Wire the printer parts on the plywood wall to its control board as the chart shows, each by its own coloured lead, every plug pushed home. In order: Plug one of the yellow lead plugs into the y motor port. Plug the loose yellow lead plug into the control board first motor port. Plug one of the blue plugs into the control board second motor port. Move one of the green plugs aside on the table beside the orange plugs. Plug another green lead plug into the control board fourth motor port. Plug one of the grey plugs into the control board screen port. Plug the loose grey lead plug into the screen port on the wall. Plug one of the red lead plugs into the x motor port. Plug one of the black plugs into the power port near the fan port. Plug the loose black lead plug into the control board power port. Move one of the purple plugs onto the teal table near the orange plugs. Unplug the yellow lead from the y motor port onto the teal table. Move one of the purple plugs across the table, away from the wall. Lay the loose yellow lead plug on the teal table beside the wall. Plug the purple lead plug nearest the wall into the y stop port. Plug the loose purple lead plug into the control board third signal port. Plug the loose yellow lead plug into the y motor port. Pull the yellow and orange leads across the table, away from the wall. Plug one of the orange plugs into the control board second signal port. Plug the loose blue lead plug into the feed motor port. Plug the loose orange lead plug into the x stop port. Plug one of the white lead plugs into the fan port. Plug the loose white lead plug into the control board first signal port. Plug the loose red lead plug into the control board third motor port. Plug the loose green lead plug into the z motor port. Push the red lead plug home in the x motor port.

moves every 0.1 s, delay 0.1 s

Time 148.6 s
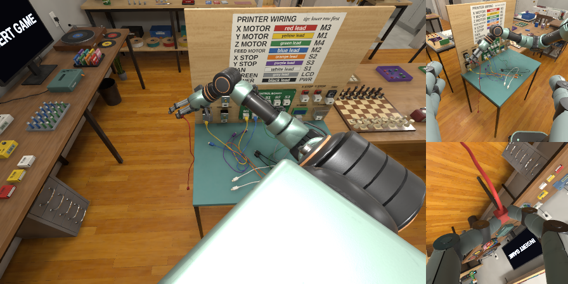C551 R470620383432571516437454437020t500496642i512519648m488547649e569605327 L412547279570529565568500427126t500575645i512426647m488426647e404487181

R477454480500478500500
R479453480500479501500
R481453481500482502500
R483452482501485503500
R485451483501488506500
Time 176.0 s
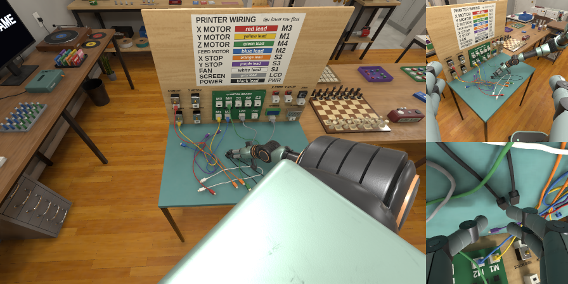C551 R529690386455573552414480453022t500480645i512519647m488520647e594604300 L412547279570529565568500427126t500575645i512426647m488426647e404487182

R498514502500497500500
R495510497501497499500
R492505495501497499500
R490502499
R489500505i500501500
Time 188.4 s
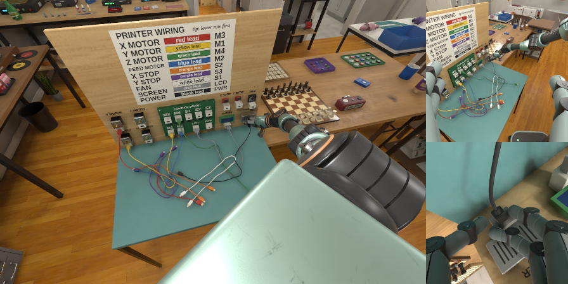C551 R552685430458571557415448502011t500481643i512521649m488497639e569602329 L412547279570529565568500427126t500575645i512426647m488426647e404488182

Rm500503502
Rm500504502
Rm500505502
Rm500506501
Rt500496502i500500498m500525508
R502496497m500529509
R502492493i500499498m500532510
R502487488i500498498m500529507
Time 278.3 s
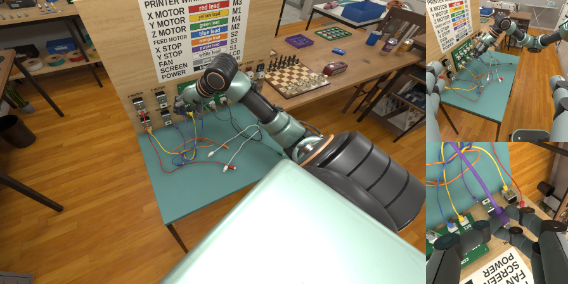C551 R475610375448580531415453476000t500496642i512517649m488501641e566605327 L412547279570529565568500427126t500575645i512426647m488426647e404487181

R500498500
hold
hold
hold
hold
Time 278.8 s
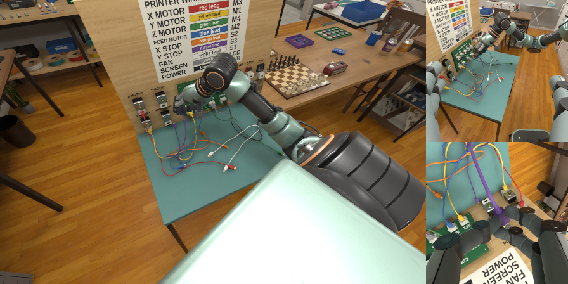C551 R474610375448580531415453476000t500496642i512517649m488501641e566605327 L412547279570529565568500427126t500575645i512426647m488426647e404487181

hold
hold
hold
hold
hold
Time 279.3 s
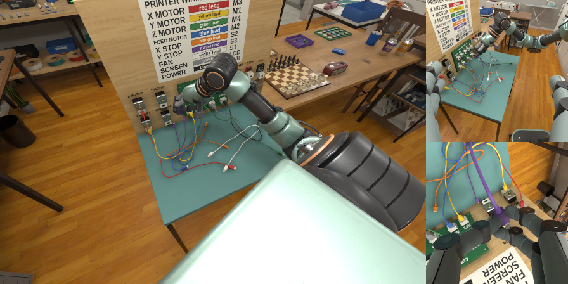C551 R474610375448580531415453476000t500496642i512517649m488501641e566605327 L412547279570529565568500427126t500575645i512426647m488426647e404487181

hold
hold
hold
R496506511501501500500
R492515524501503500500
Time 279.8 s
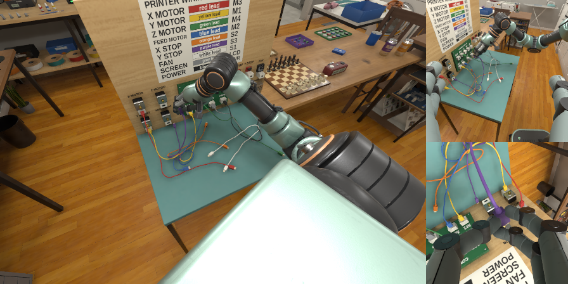C551 R474610375448579531415453476000t500496642i512517649m488501641e566605327 L412547279570529565568500427126t500575645i512426647m488426647e404487181

R489525535502512497500
R491531539503523493500
R496532532503531491500
R502531523504535490500
R509530516505538488500
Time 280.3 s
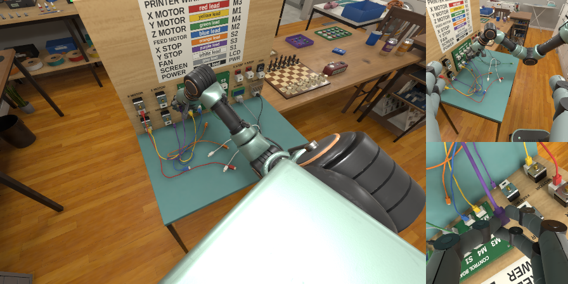C551 R471625393470582548408462507000t500496642i512517649m488501641e543616320 L412547279570529565568500427126t500575645i512426647m488426647e404487181

R515529512506539488500
R519532510506540488500
R522533509505539488500
R527537508505538488500
R532542508505535489500
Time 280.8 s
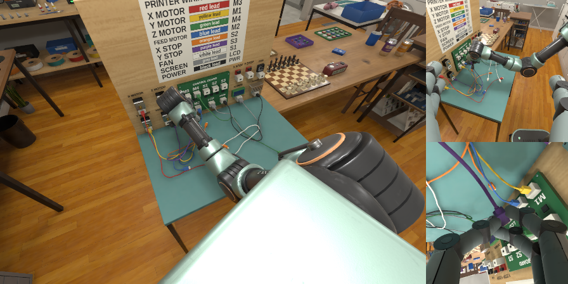C551 R481642400525579556426478564000t500496642i512517649m488501641e519619310 L412547279570529565568500427126t500575645i512426647m488426647e404487181

R537548508504524493500
R540550509503512497500
R538552509
R531551510
R521543509
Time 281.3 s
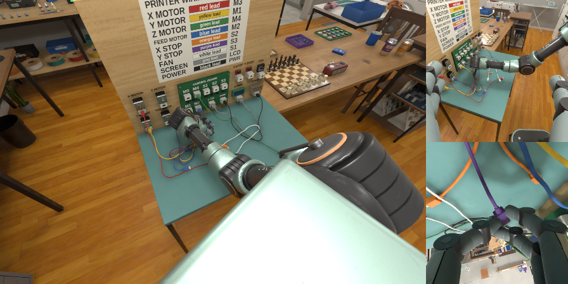C551 R499668405548573549446480582000t500496642i512517649m488501641e520617313 L412547279570529565568500427126t500575645i512426647m488426647e404488181

R512531508
R505517505
hold
hold
hold
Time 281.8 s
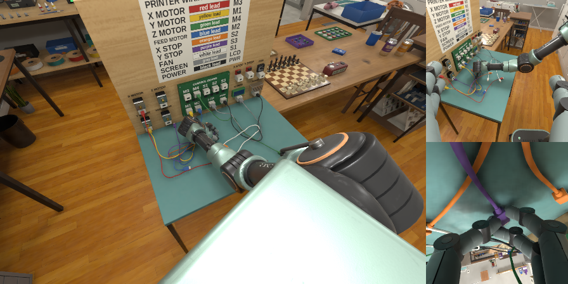C551 R504680408548573549446480582000t500496642i512517649m488501641e521616316 L412547279570529565568500427126t500575645i512426647m488426647e404487181

R501499499
Rt500507496i500485494m500508506
Rt500484501i500510500m500517505
Rt500486499i500513499m500520506
Rt500487498m500522506
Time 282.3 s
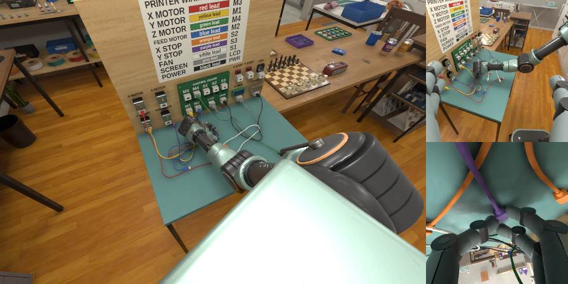C551 R504680408548573549446480582007t500490643i512519648m488510645e521616316 L412547279570529565568500427126t500575645i512426647m488426647e404487181

Rt500488501i500506500m500522505
Rt500495503i500498500m500522503
Ri500495499m500518500
Rt500502502i500495499m500516498
Rm500515497
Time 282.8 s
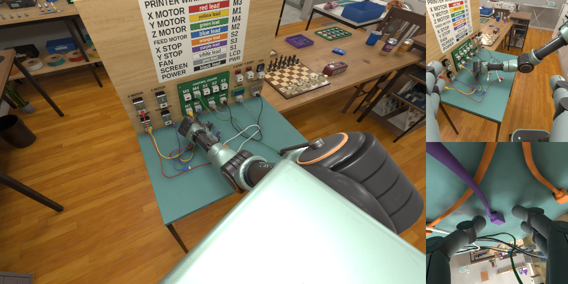C551 R504680408548573549446480582038t500478644i512525647m488541650e521616316 L412547279570529565568500427126t500575645i512426647m488426647e404487181

Rt500501501m500515497
hold
hold
R499490495
R497480491
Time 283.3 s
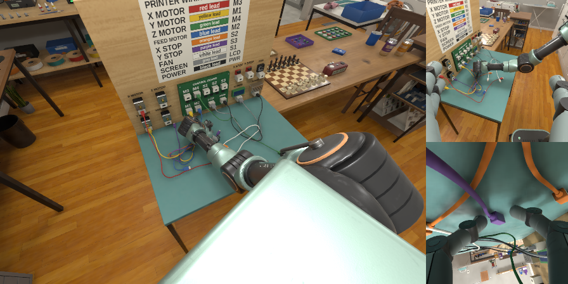C551 R504680408548573549446480582044t500479646i512523647m488557647e521616316 L412547279570529565568500427126t500575645i512426647m488426647e404487181

R491471488500497500500
R485467488500493500500
R477464488500484500500
R472465489500475499500
R469472491500468499500
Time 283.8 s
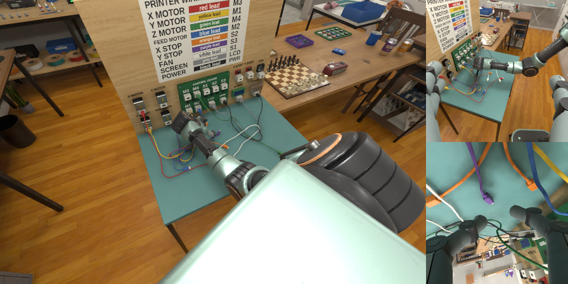C551 R495664402538573556433480571044t500479646i512523647m488557647e524621309 L412547279570529565568500427126t500575645i512426647m488426647e404487181

R466478494500464499500
R464485496500462500500
R463490498500463500500
R459495500500464500500
R455498501500467500500
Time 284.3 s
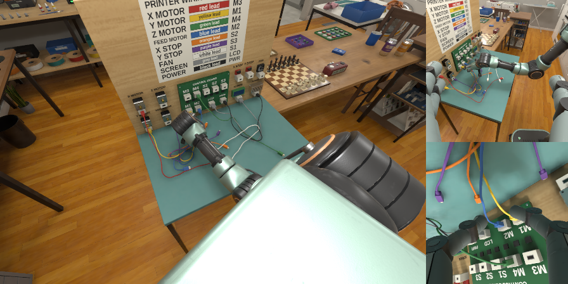C551 R475655400497573568403481516044t500479646i512523647m488557647e529625302 L412547279570529565568500427126t500575645i512426647m488426647e404487182

R453502502500477500500
R452506502500487500500
R451508500500494501500
R451509498
R454509495
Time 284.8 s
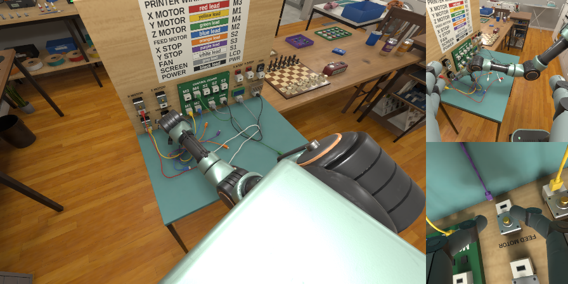C551 R450658401477573564403481487044t500479646i512523647m488557647e518622304 L412547279570529565568500427126t500575645i512426647m488426647e404487181

R457508493500500500500
R465506491
R472503491
R480502492
R485500494
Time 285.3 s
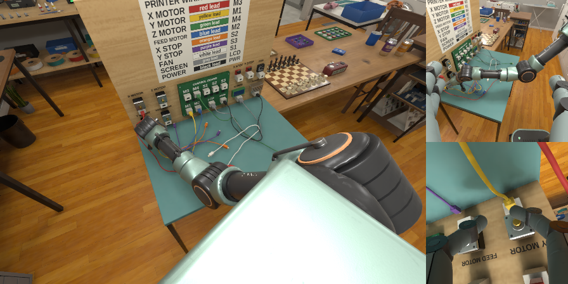C551 R430662398477573564403481487044t500479646i512523647m488557647e502614305 L412547279570529565568500427126t500575645i512426647m488426647e404487181

R493500497
hold
hold
hold
hold
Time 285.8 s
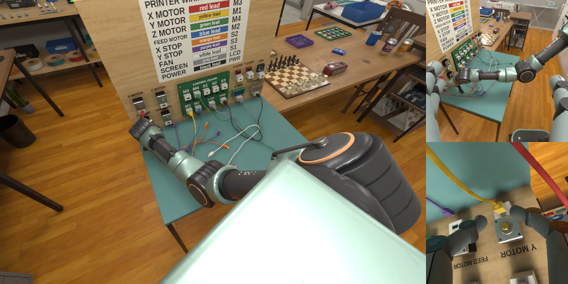C551 R427662397477573564403481487044t500479646i512523647m488557647e499612305 L412547279570529565568500427126t500575645i512426647m488426647e404487181

hold
R502500500
hold
hold
hold
R499502504
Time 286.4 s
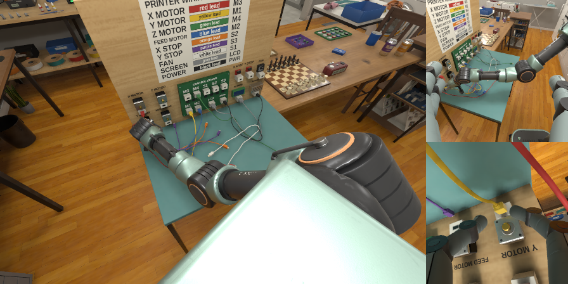C551 R427662397477573564403481487044t500479646i512523647m488557647e499612305 L412547279570529565568500427126t500575645i512426647m488426647e404487181

R497505509
R497507511
R497508510500499500500
R497509509
R498508507
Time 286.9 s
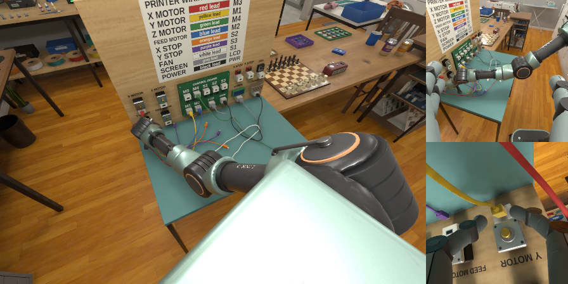C551 R425666401477573564403481486044t500479646i512523647m488557647e497608310 L412547279570529565568500427126t500575645i512426647m488426647e404488181

R499505504
hold
hold
R501498499
hold
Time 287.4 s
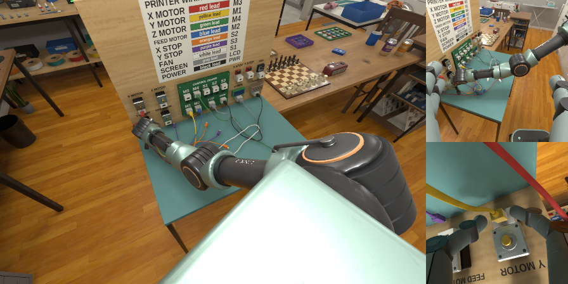C551 R425668403476573564403481486044t500479646i512523647m488557647e495604313 L412547279570529565568500427126t500575645i512426647m488426647e404488181

hold
Rt500515498i500488500
Rt500525491i500479493
Rt500525490i500480492
Rt500525486i500480491
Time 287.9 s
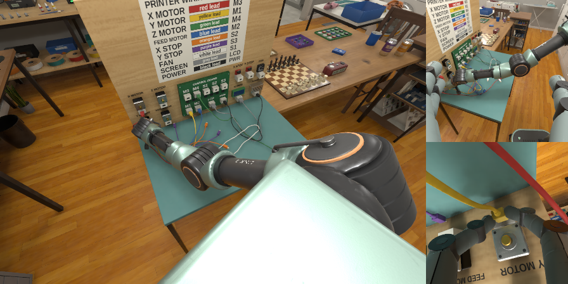C551 R425668403476573564403481486029t500491644i512516647m488557647e495604313 L412547279570529565568500427126t500575645i512426647m488426647e404487181

Rt500526484
Rt500526482
Rt500526480
Rt500527478
Rt500526478
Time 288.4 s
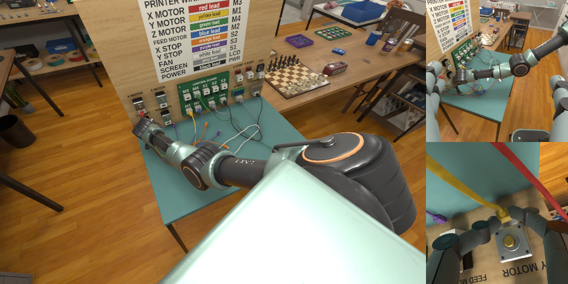C551 R425669403477573564403481486025t500497641i512521647m488557647e495604313 L412547279570529565568500427126t500575645i512426647m488426647e404487181

hold
hold
hold
hold
hold
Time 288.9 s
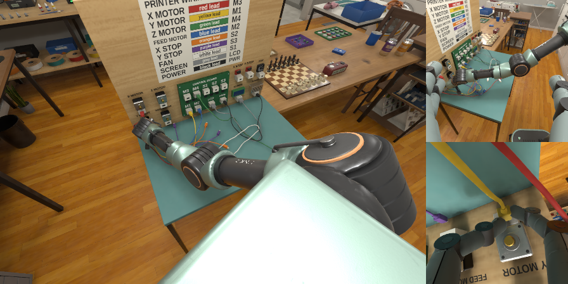C551 R425669403477573564403481486020t500502637i512522648m488557647e495604313 L412547279570529565568500427126t500575645i512426647m488426647e404487181

R499497497
R499497496
R500497494
R501497492
R502498491
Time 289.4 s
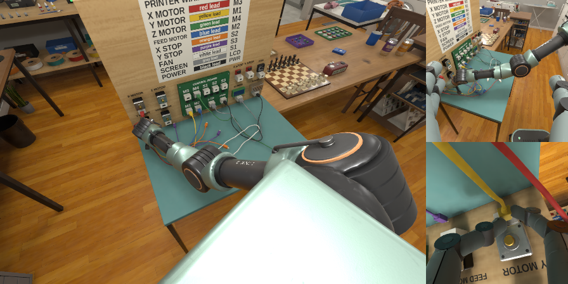C551 R426668402477573564403481486020t500503636i512523648m488557647e496605312 L412547279570529565568500427126t500575645i512426647m488426647e404487181

R502498490
R502498489
R502498487
R504498492
R504500495 L501499500
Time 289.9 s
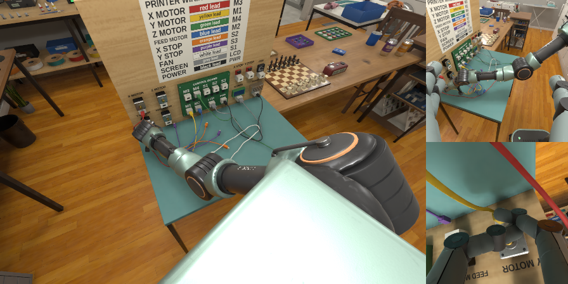C551 R426668399477573564403481486000t500518624i512504641m488557647e498609309 L412547279570529565568500427126t500575645i512426647m488426647e405488181

hold
hold
hold
hold
hold
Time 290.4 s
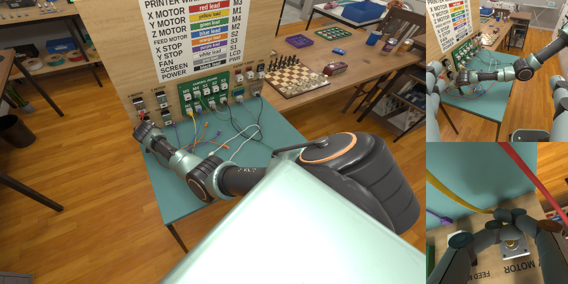C551 R427668398477573564403481486000t500518624i512504641m488557647e498610307 L412547279570529565568500427126t500575645i512426647m488426647e405487181

hold
hold
hold
hold
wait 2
Ri500496500
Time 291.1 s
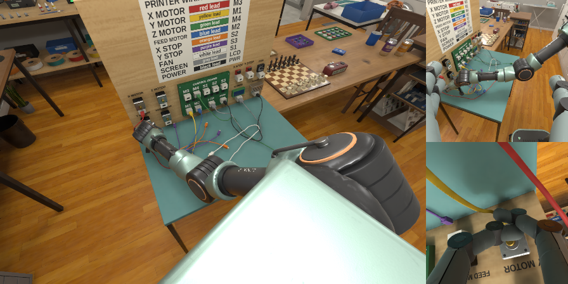C551 R427668398477573564403481486000t500519623i512504641m488557647e498610308 L412547279570529565568500427126t500575645i512426647m488426647e405487181

Rt500492506i500518506
Rt500484510
Rt500487507
Rt500487506
Rt500487504i500503500
Rt500486504
